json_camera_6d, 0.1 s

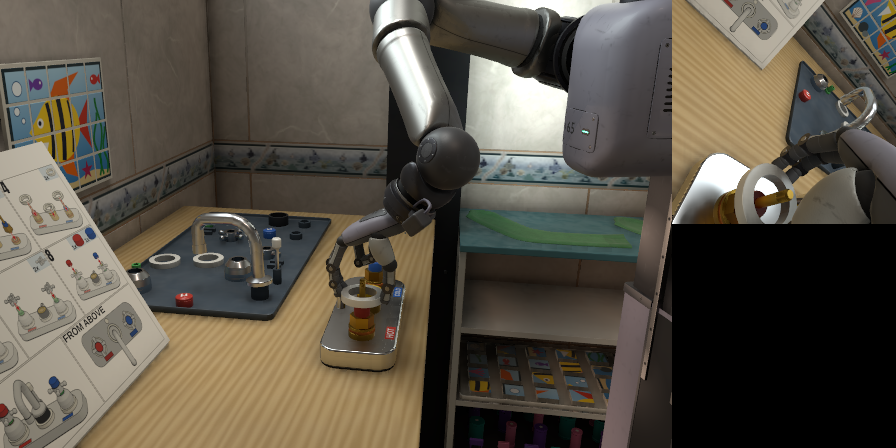R 33 84 784, 0 95 30, -88 -15 45, 46, tips 12 10 104, 21 68 105, 5 69 105, -8 36 47. Base. Camera 396, 1 -96 -29
{"arm": {"position": [0.033, 0.084, 0.784], "rotation": [-0.473, 0.263, -0.841, -0.881, -0.146, 0.450], "gripper": 0.046, "thumb": [0.012, 0.010, 0.104], "index": [0.021, 0.068, 0.105], "middle": [0.005, 0.069, 0.105], "ring": [-0.008, 0.036, 0.047]}, "base": [0.000, 0.000, 0.000]}

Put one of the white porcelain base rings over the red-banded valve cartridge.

{"arm": {"position": [0.033, 0.107, 0.792], "rotation": [-0.473, 0.262, -0.841, -0.881, -0.146, 0.450], "gripper": 0.032, "thumb": [0.013, 0.027, 0.102], "index": [0.020, 0.059, 0.104], "middle": [0.005, 0.060, 0.103], "ring": [-0.008, 0.036, 0.047]}, "base": [0.000, 0.000, 0.000]}
